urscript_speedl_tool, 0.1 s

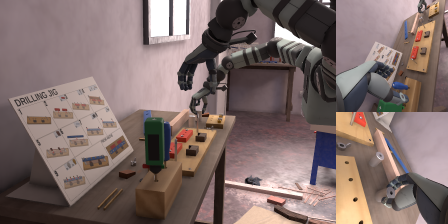R 148 389 1622, 0 100 0, -97 0 -24, 22, tips 13 22 104, 20 56 105, 5 57 105, -8 34 52. L 81 146 872, 0 100 0, 69 0 -73, 66, tips 13 0 105, 17 -79 105, 3 -79 105, -11 -79 102. Base. Camera 432, 0 23 97, 100 0 0

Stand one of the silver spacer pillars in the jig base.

speedl(in_tool([0.005, 0.000, -0.018, 0.00, 0.00, 0.00]), a=5) # right
rq_move(233) # right
set_thumb([0.000, 0.000, 0.000]) # right
set_index([0.000, 0.000, 0.000]) # right
set_middle([0.000, 0.000, 0.000]) # right
set_ring([0.000, 0.000, 0.000]) # right
speedl(in_tool([0.000, 0.000, 0.000, 0.00, 0.00, 0.00]), a=5) # left
rq_move(45) # left
set_thumb([0.000, 0.000, 0.000]) # left
set_index([0.000, 0.000, 0.000]) # left
set_middle([0.000, 0.000, 0.000]) # left
set_ring([0.000, 0.000, 0.000]) # left
set_base([0.000, 0.000, 0.00])
